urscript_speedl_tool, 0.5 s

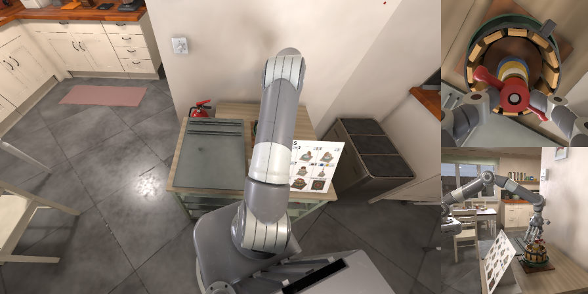R 323 690 743, 2 100 -2, 47 -2 -88, 32, tips 0 -29 175, 30 94 177, 0 27 178, -30 104 173. Base. Camera 908, 0 81 58, 100 0 0

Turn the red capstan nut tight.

speedl(in_tool([0.001, -0.001, 0.000, 0.00, 0.00, 0.00]), a=5)
rq_move(1)
set_thumb([0.000, -0.136, 0.003])
set_index([0.000, -0.008, 0.002])
set_middle([0.000, 0.151, 0.010])
set_ring([0.000, -0.020, 0.010])
set_base([0.000, 0.000, 0.000])
